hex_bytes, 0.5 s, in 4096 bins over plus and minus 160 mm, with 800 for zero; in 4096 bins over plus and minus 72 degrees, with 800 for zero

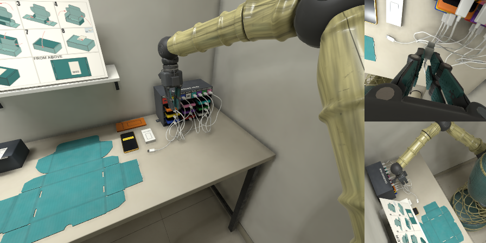R -37 344 642, 7 99 -15, 91 0 41, 15. Base. Camera 532, 0 56 83, 100 0 0

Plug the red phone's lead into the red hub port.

A9B7F17E9800800800FFF800800800
